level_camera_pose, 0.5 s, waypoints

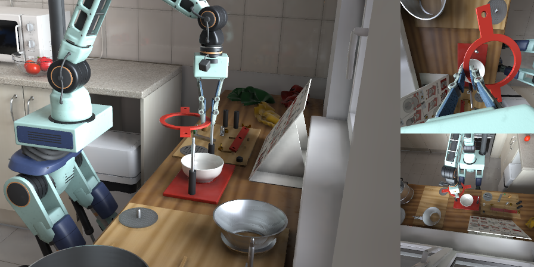R 37 417 1285, 0 100 -1, -100 0 -4, 15. Base. Camera 663, 1 34 94, 100 -3 0
R509604571500600499400500496015 B500500500

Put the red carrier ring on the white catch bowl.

R517608588499600499403499526009
